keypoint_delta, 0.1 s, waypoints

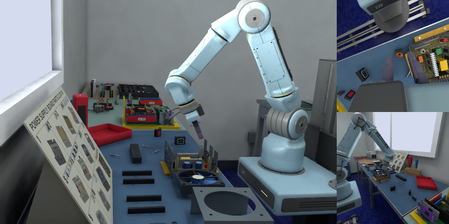R 129 320 1150, 44 90 0, 1 0 -100, 29. Base. Camera 411, 1 21 98, 100 -6 0

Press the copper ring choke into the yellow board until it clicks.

R501516501499500500499500500 B500500500
